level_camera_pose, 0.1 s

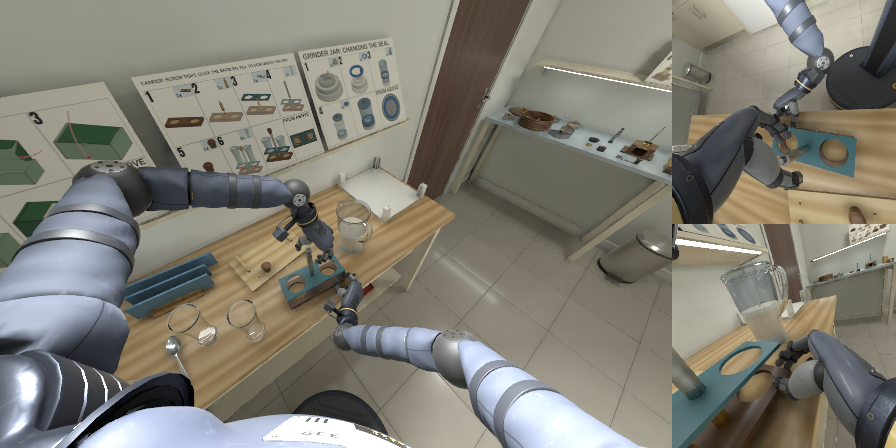R 18 747 406, -43 50 75, 76 -26 60, 14, tips 18 34 123, 23 61 126, 5 66 127, -10 40 66, -21 39 60. L -71 566 389, -32 94 12, -89 -34 30, 52, tips 15 -2 124, 24 -69 125, 6 -69 125, -10 -40 66, -22 -40 59. Base. Head 11 48. Camera 778, 0 74 67, 100 0 0
R504687352457550575576474560014t500500500i500500500m500500500r500500500l500500500 L482641347468594512411466530052t500500500i500500500m500500500r500500500l500500500 B500500500 E500500

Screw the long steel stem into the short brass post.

R505689352458552575576475560020t488494501m500497500 L482642348468594511411466530037t500482501m500501500r500500499l501500501
